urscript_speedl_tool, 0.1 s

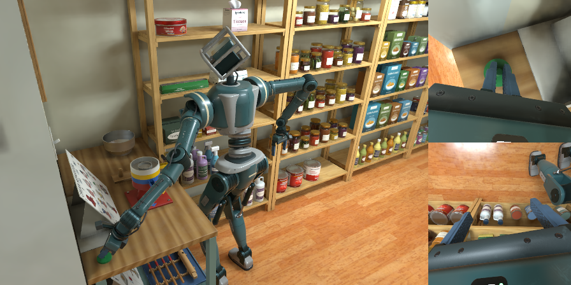R 429 995 1872, 0 100 -1, -72 0 -69, 110. L -423 940 923, -60 80 1, 2 1 100, 12. Base. Camera 1751, 0 45 89, 100 0 0

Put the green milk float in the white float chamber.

speedl(in_tool([0.000, 0.000, 0.000, 0.00, 0.00, 0.00]), a=5) # right
rq_move(0) # right
speedl(in_tool([0.063, -0.001, -0.084, 0.00, 0.00, 0.00]), a=5) # left
rq_move(255) # left
set_base([0.000, 0.000, 0.00])
